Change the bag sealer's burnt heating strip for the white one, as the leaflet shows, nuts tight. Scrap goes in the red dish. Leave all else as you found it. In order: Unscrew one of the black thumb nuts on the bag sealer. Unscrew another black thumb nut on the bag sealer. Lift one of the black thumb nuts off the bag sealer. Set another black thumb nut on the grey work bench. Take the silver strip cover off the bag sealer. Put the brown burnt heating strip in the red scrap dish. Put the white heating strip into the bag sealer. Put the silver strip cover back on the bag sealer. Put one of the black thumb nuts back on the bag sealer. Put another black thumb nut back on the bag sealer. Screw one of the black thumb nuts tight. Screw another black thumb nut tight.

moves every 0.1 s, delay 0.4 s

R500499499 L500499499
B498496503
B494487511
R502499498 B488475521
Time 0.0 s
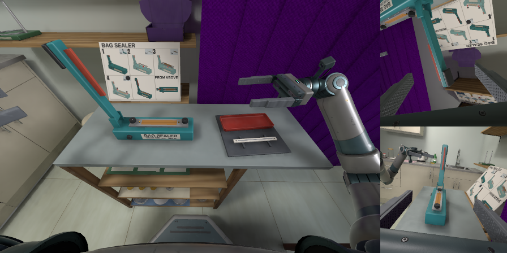C547 R546558350400507502502502600128e640603285 L393544318555507583417498555128e352610216

B482463531
B478454538
B476448543
B475445546
B475446546
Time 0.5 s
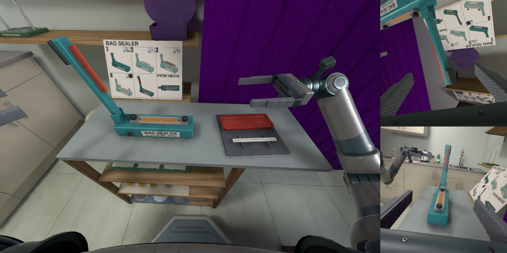C547 R546558349400507502502502600128e641603284 L393544318555507583417499555128e353610216

B477450542
B480457536
B485466529
B490478520
L498501500 B495491509
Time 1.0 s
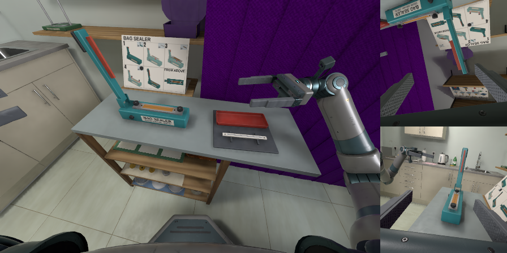C547 R546558350400507502502502600128e640603285 L392544318555507583417498555128e352610217

hold
hold
hold
hold
hold
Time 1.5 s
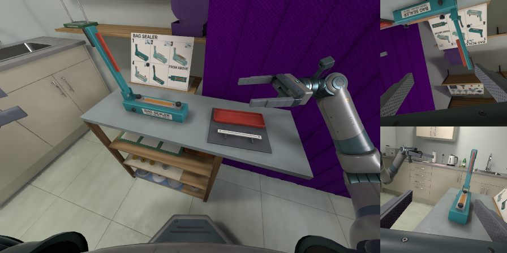C547 R546558350400507502502502600128e640603285 L392544319555507583417498555128e352610216

hold
hold
R495499501497503499500 L503505505501504501500
R491499503494506499496 L507511512503508502493
R484499506491510498500 L512518522504514503500
